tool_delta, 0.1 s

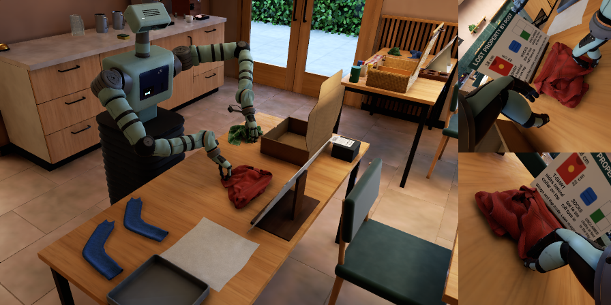R 2 955 1419, 0 100 0, 83 0 -56, 6, tips 13 30 105, 18 47 106, 4 49 105. L 121 821 1554, 0 100 1, -43 0 90, 36, tips 13 -15 104, 17 -64 106, 4 -64 106. Base. Camera 968, 1 50 87, 100 -2 0

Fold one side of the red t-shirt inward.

R500501503501500500494t500506500i500493499m500495500 L500500500500500500501t500500500i500500499m500500500 B500500500
